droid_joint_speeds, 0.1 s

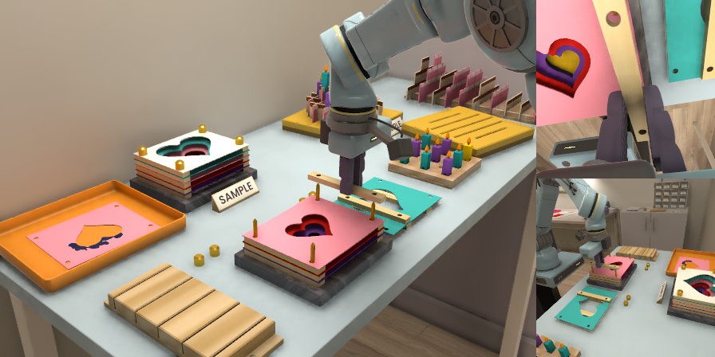R joints 3 33 -26 86 -5 76 -52, 578 -182 898, 0 0 -100, -2 -100 0, 14. Torso joints 367. Base. Camera 172 467 1264, 59 -69 -42, -76 -65 -2

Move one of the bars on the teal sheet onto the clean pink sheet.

[0.00, 0.02, 0.01, 0.04, 0.04, -0.08, 0.01, 0.88, 0.000, 0.000, 0.000, 0.00]
